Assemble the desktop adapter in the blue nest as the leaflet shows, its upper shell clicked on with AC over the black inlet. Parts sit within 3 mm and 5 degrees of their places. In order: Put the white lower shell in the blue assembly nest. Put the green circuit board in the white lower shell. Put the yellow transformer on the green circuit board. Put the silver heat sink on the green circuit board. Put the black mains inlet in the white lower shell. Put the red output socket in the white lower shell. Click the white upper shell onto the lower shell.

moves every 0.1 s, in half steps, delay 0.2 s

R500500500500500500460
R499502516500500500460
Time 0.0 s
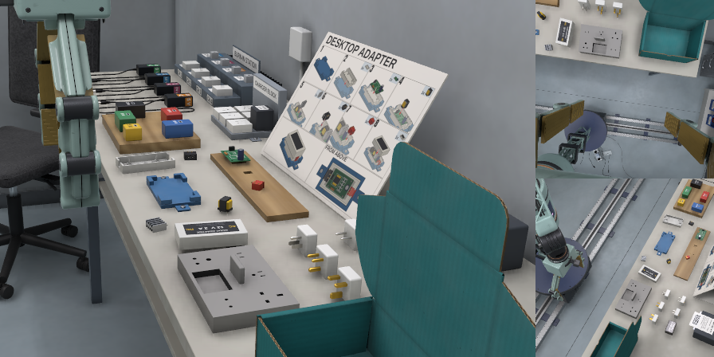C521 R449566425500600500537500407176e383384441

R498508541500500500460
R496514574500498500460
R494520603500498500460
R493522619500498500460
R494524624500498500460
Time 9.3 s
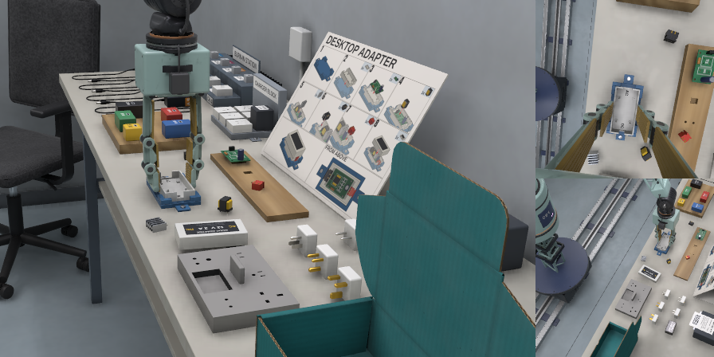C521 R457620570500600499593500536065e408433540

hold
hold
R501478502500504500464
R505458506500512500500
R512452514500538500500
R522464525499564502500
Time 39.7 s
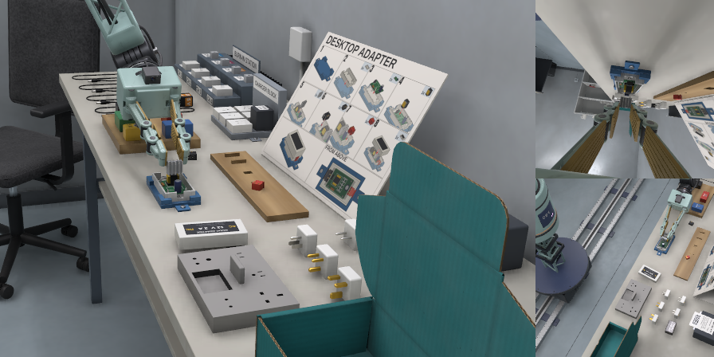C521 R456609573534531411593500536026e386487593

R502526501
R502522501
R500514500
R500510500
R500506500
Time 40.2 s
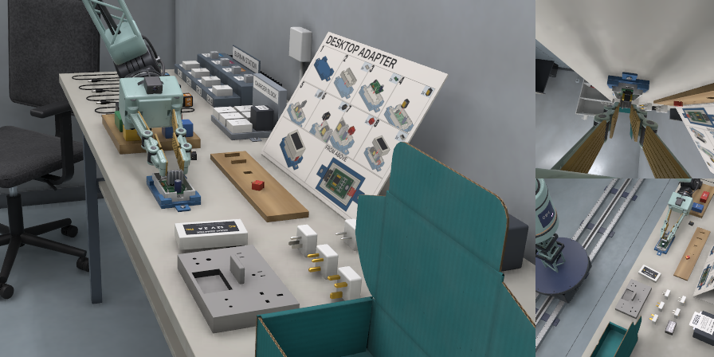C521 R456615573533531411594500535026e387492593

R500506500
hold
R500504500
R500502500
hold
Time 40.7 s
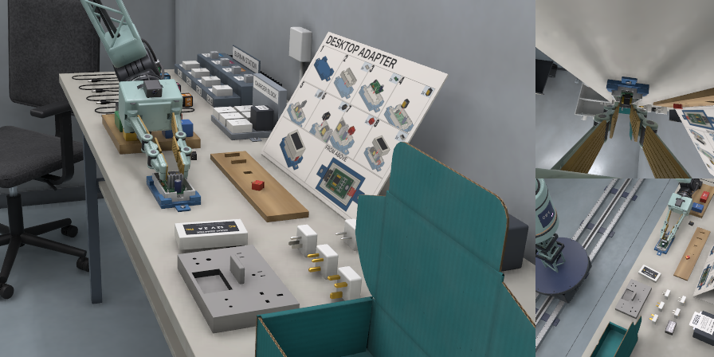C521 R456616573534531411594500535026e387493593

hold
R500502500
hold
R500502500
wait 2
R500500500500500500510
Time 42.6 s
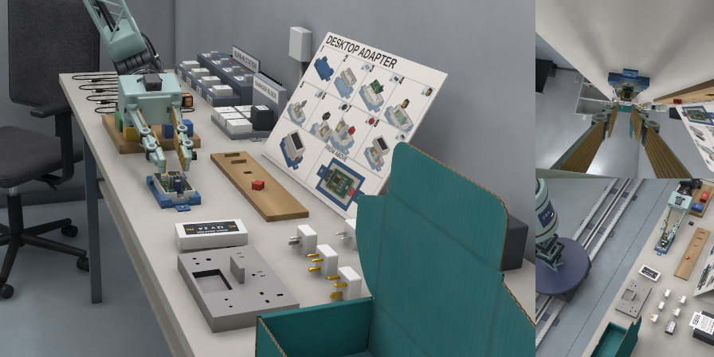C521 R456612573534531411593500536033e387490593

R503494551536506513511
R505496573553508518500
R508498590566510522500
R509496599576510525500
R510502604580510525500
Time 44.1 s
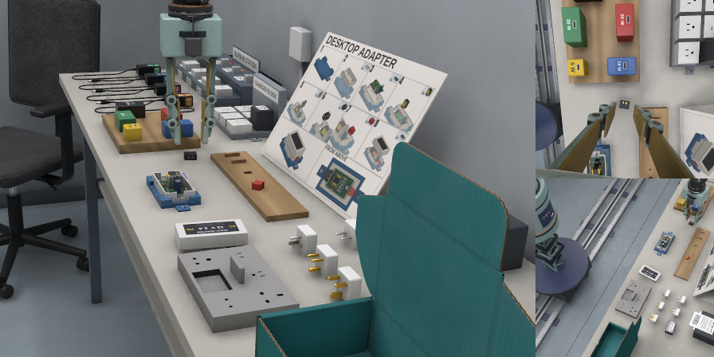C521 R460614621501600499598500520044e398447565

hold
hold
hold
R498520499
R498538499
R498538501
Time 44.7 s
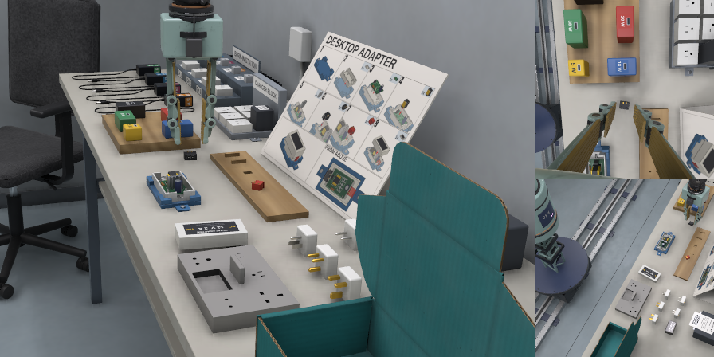C521 R460614621500600500598500521044e399446564

R498522501
R500510500
hold
hold
R500498500500500500475
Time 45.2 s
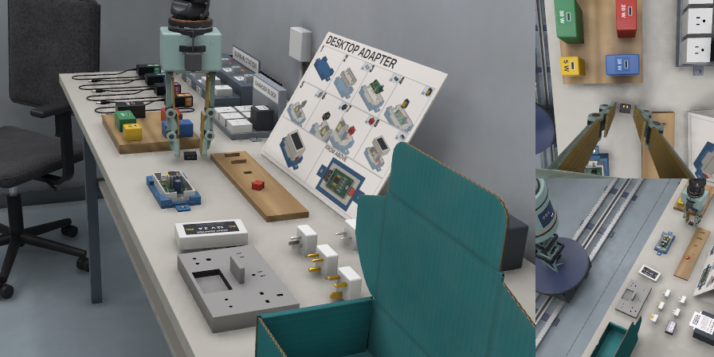C521 R460621621500600500598500521044e400451565

hold
hold
hold
hold
hold
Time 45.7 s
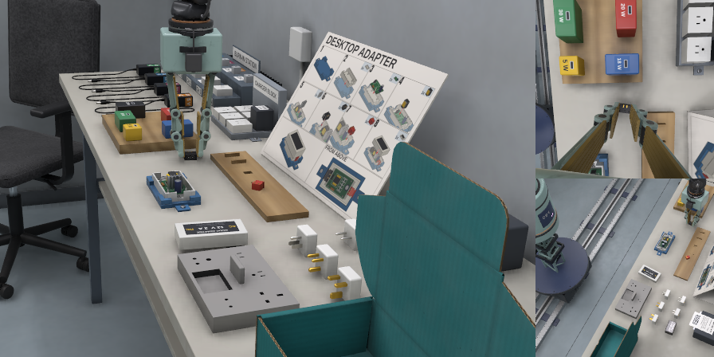C521 R460621620500600500598500521025e400451565

hold
R500500500500500500490
hold
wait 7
R499482498500506500500
R498468493500514500500
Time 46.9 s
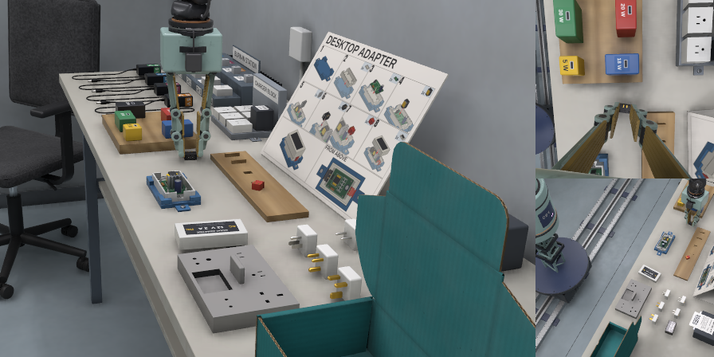C521 R460621620500600500598500521025e400451565

R496464484500536500500
R496474474500560500500
R494480465499574502500
R493484462499578502500
R495490463498580501500
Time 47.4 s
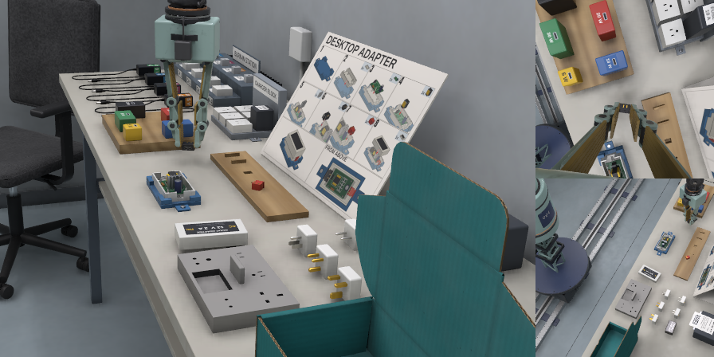C521 R459614615501600501598500478025e399442561

R493490462498582501500
R493494462499582502500
R493494462499582502500
R493494462499584502500
R493498462498584501500
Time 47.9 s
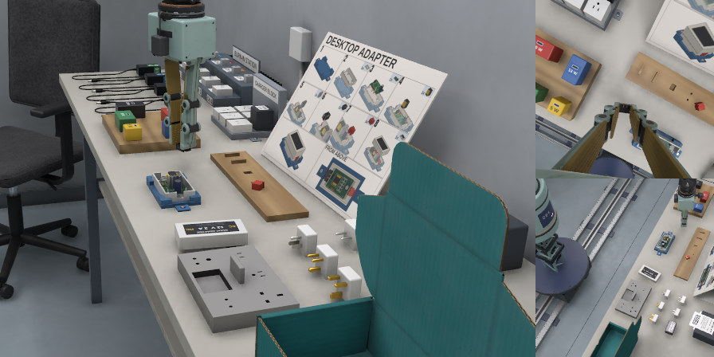C521 R457612606500600501561500421025e399437557

R495498463498582501500
R493498462498582501500
R493498462499582502500
R493500462500582500500
R493502462498582501500
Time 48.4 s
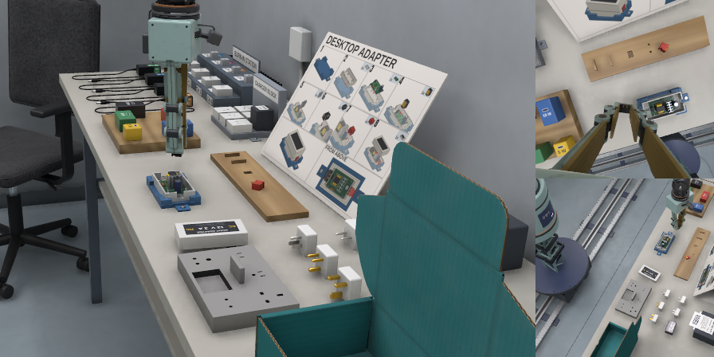C521 R455611595500600500486500401025e400432552

R493502462498582501500
R494504465498578501500
R493506467500572500500
R494508473500560500500
R498508480500542500500
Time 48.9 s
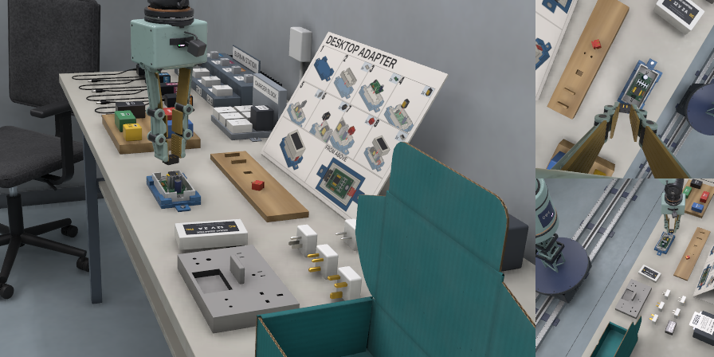C521 R454611585500600500421500439025e401429547

R499506489498524501500
R497504495
R498502499498502499500
hold
hold
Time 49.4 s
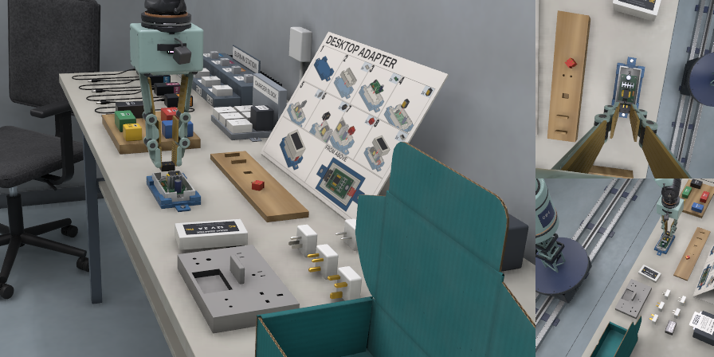C521 R453613582499600500407499463025e402429545

hold
R500500500502500501500
hold
hold
hold
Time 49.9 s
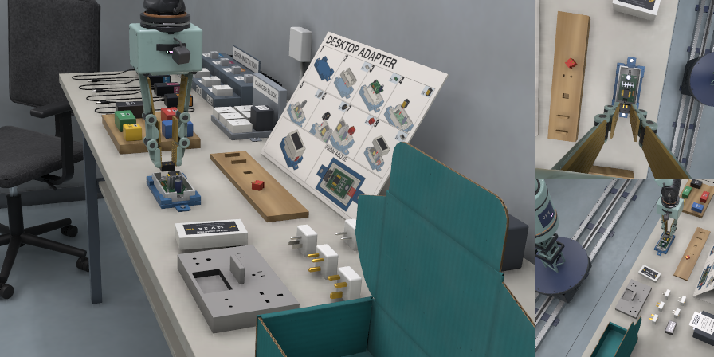C521 R453613582500600500407500463025e402429545

R500502500500502500500
R500504500
R502506501500502500500
R502508501
R500510500
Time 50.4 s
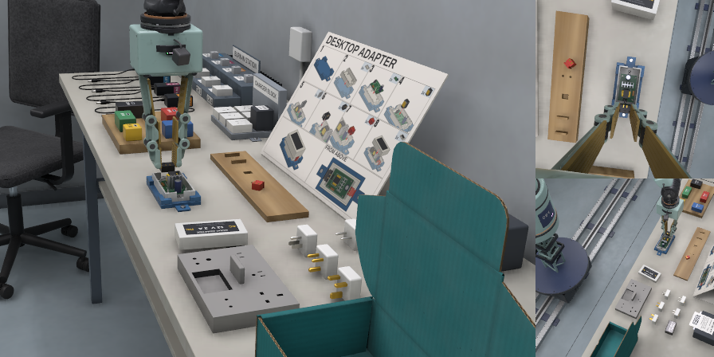C521 R453614582500600500406500465025e402429545

R498510499
hold
R500508500
hold
hold
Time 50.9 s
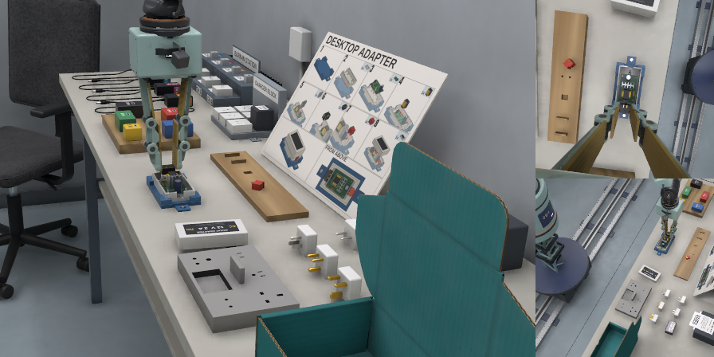C521 R453615582500600500406500465025e403430545

R498506501
R497504503
R499502504
hold
R499500502
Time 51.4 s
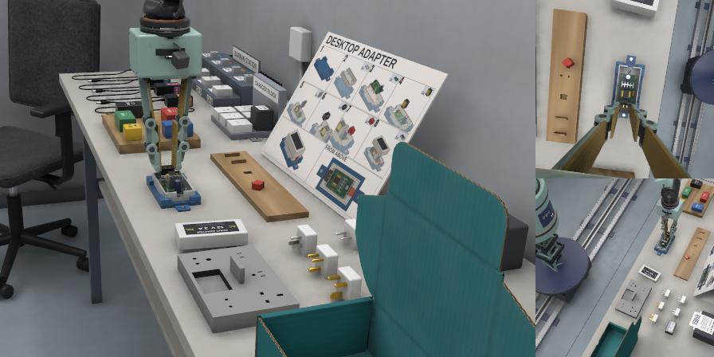C521 R453615582500600500406500465025e402430545

hold
R500502500
R501504498
R501504496
R501502498
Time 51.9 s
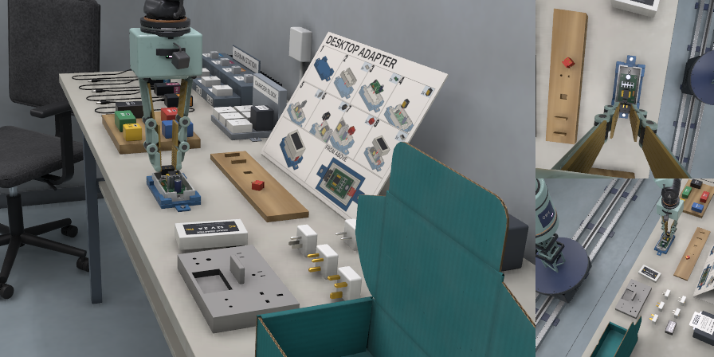C521 R453615582500600500406500465025e402430546

hold
hold
R500504500
R500506500
hold
R500502500
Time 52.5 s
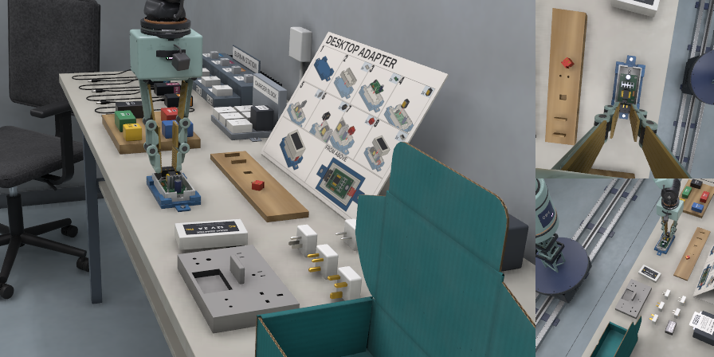C521 R453616582500600500406500465025e403431546

hold
hold
R500500500500498500510
R500500500500498500506
hold
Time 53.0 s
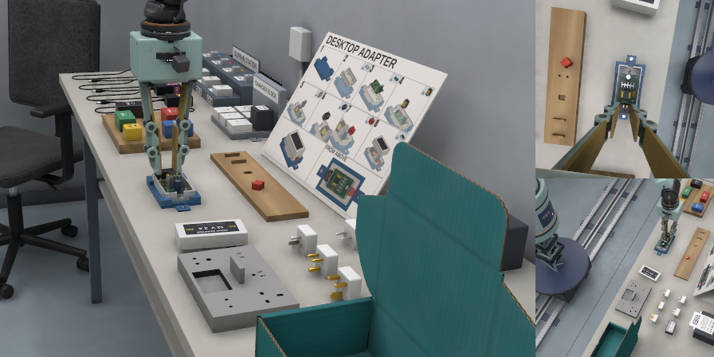C521 R453617582500600500406500465025e403431546

hold
hold
hold
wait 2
R504482499500494500503
R513466498500482500500
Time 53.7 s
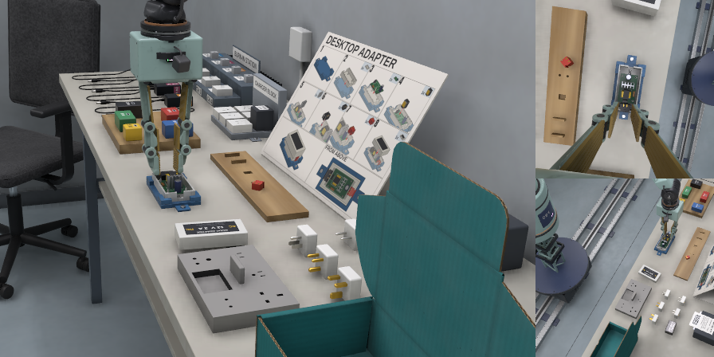C521 R453617582500600500407500464031e403431546

R529464494500458500500
R544474493500434500500
R552482493500426500500
R551484491500424500500
R550490492500424500500
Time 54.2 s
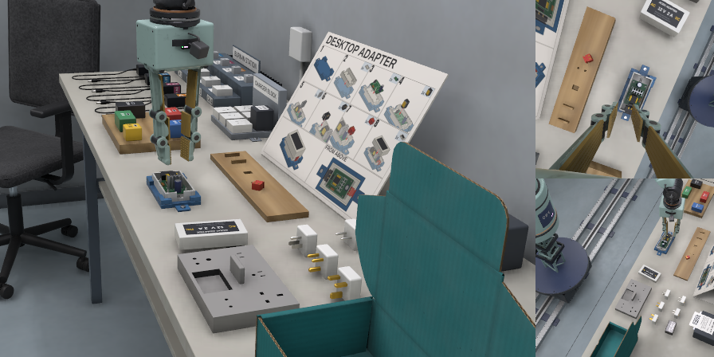C521 R459610581500600500422500437034e403428542

R552494493501424498500
R553496491501424498500
R551498491499424498500
R550498492501424498500
R550498492501424498500
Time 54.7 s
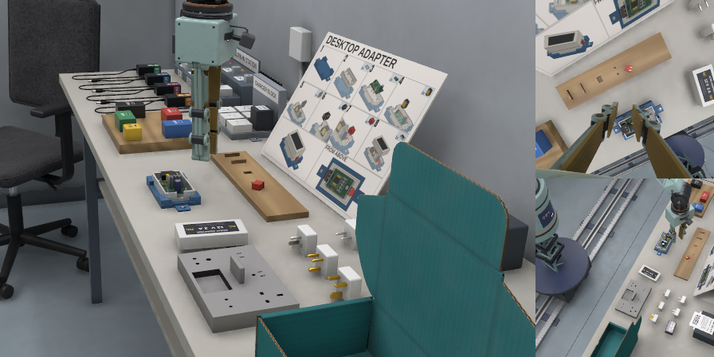C521 R473607579499600500483500401034e409432538

R553502491501424498500
R550506492501424498500
R550506492501426496500
R549506492501428496500
R544512493501432498500
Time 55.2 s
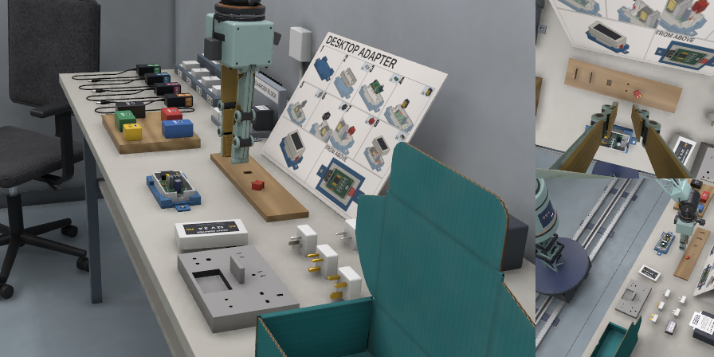C521 R488608576499600500559501419034e416441535

R537516495501448498500
R524514497501466498500
R511512499501482498500
hold
hold
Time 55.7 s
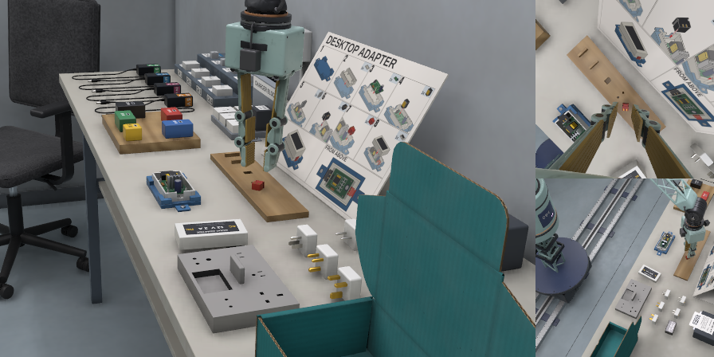C521 R497610575499600500590501456034e421447533

R500500500501500498500
hold
hold
R500498500
hold
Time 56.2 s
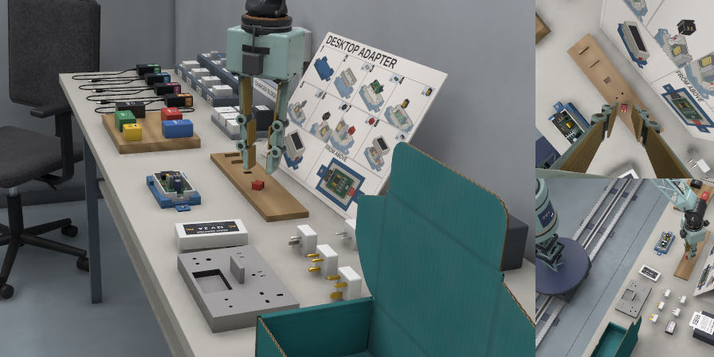C521 R498611575500600500591500458034e421447533

hold
R500520500
R498538499
R498538499500502500500
R498524499
hold
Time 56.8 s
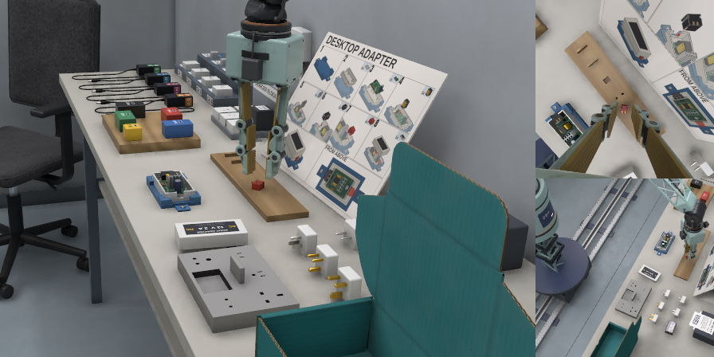C521 R498617575500600500591500458034e422451534

R500504500
hold
R500500500500500500475
hold
hold
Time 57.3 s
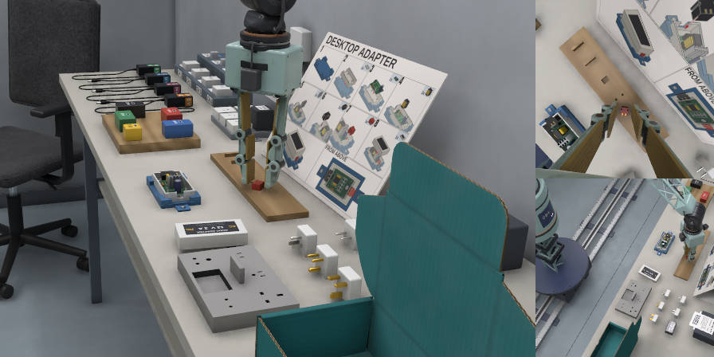C521 R498619575500600500590500457034e423452534

hold
hold
hold
hold
hold
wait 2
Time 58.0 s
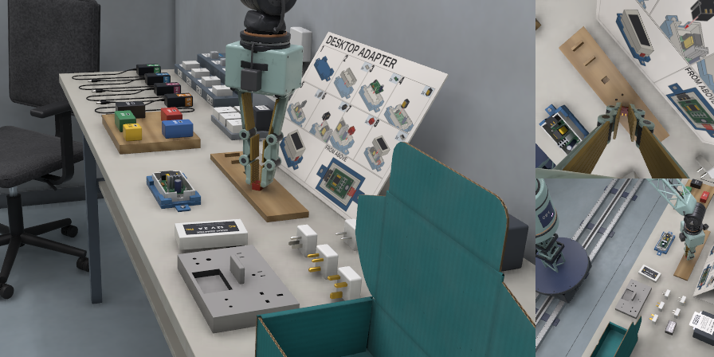C521 R498619574500600500590500457016e423452534

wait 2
R498484499500504500500
R495472496500512500500
R482468490500532500500
R471480487500554500500
R462486482499570502500
R458488481499578502500
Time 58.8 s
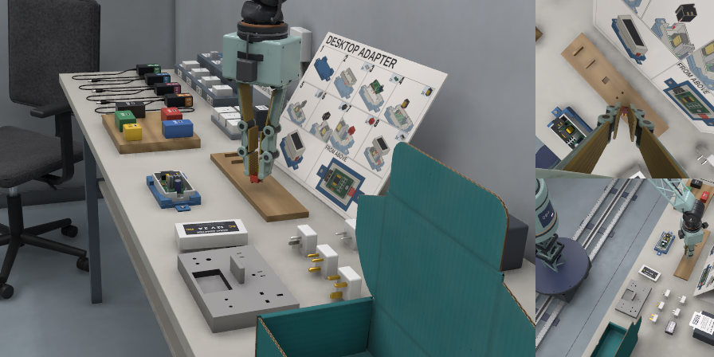C521 R496614574500600500585500447016e421447533

R456494480499580502500
R456494480499580504500
R458496479499580504500
R458498479499580504500
R456500480499580502500
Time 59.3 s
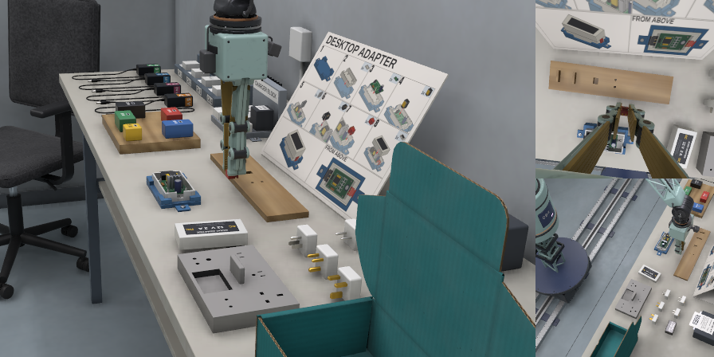C521 R484611568501600501528500404016e416437531

R456500480499580502500
R456498478499580502500
R456502478499582502500
R458504481499580504500
R462504482499574504500
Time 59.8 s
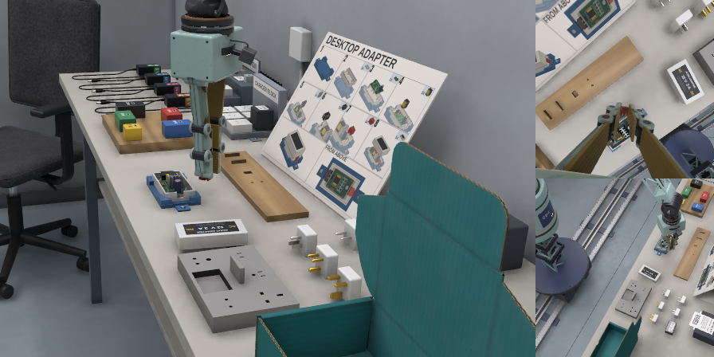C521 R473611563501600501453501412016e412430530

R465508483499566502500
R474510488499548502500
R483510493499530502500
R493506496499514502500
hold
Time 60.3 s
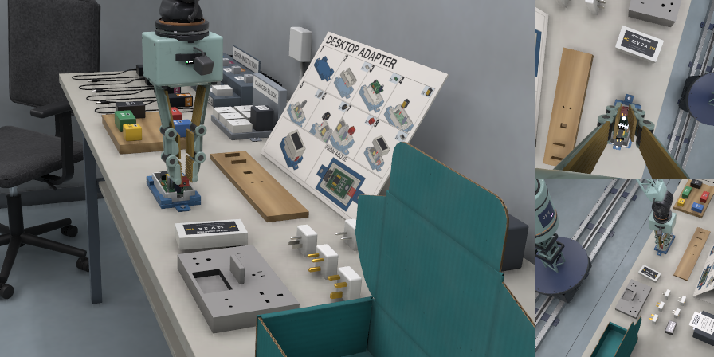C521 R463613558501600500408501460016e410426529

hold
hold
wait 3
R499502502
R499504502500498500500
R499506502
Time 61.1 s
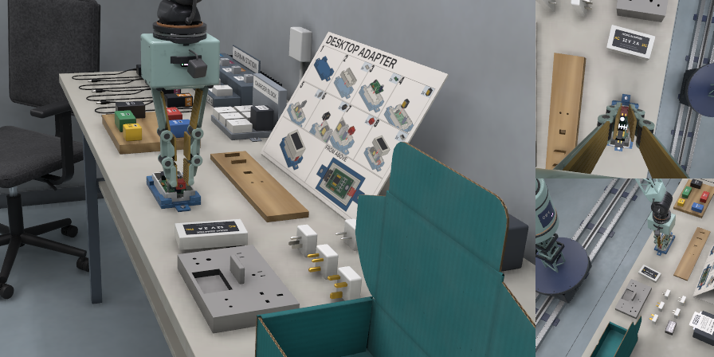C521 R462613557500600500407500464016e410427529

R500508500
R500510500
R500510500
hold
hold
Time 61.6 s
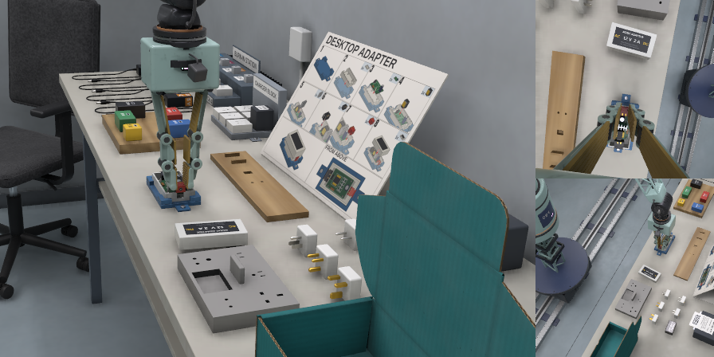C521 R462615558500600500407500463016e411428530

hold
R502502499
hold
R501502496
hold
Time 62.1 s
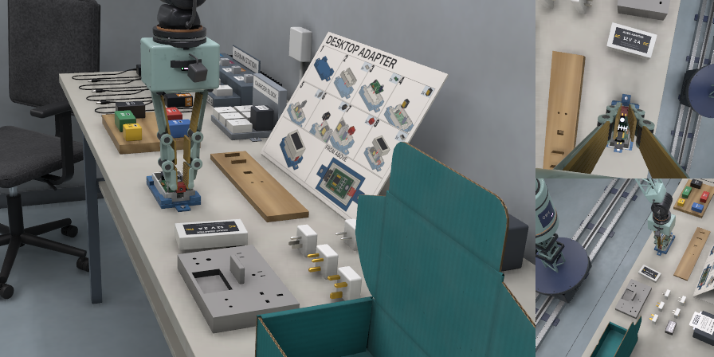C521 R462615558500600500407500463016e411428530

R501500498
R500502500498500499500
R499504502
hold
hold
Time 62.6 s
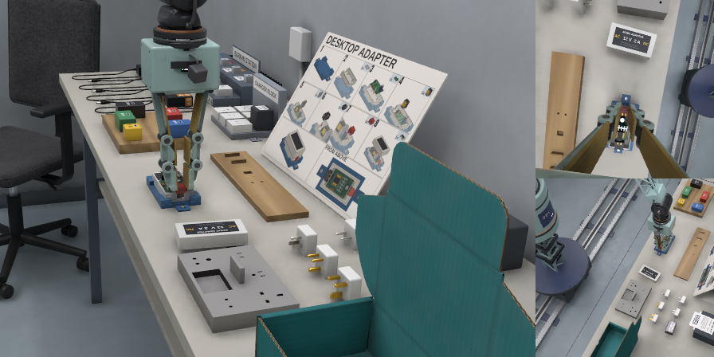C521 R462615558500600500407500463016e411428530

hold
R498504499500502500500
R498502499
R496502499
hold
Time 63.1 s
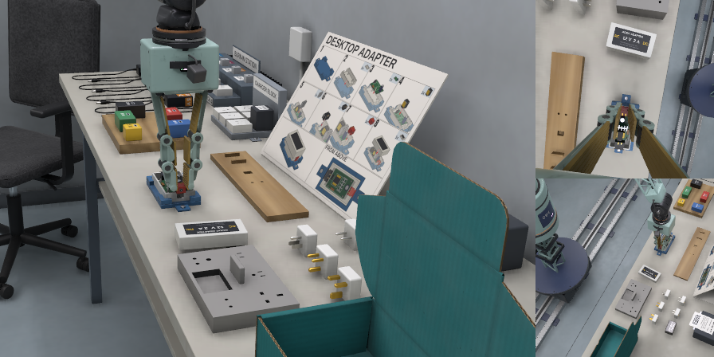C521 R462615558501600500407500464016e411428530

R498500499
hold
R502500501499498502500
R504502501499496502500
hold
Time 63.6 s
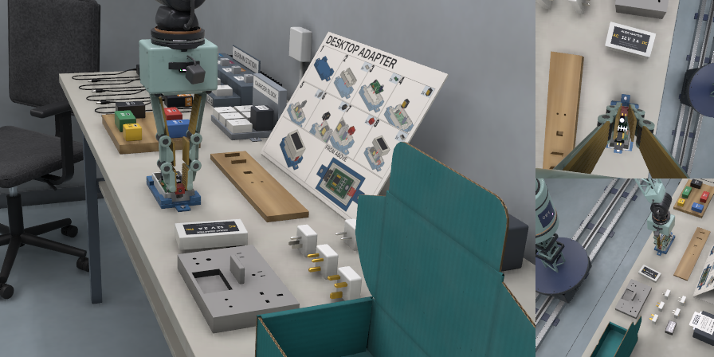C521 R462616557500600500407500463016e411428530

hold
R500498500501500498500
hold
hold
R500504500
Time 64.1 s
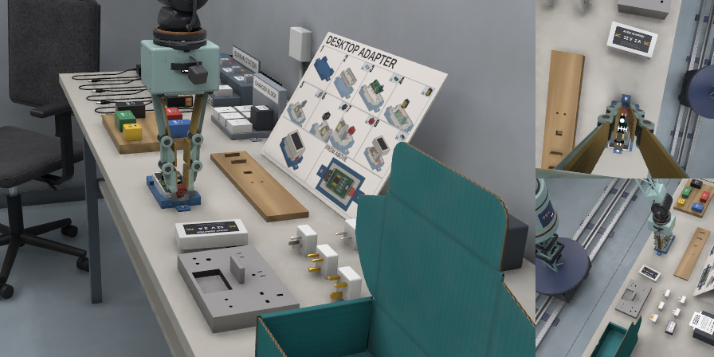C521 R462616558500600500407500462016e411428530

R500508500
hold
hold
hold
R500500500500500500510
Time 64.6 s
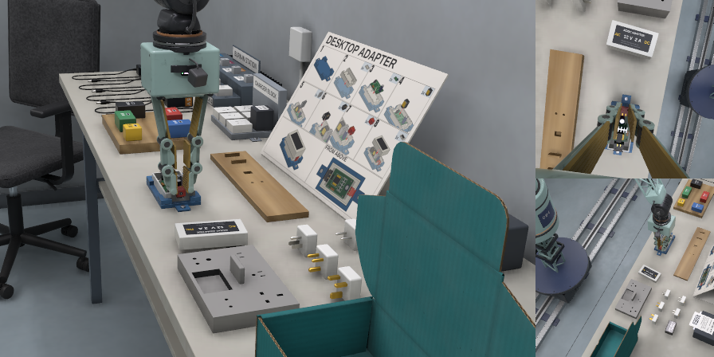C521 R462617558500600500407500462016e411429530

R500500500500500500506
hold
hold
hold
hold
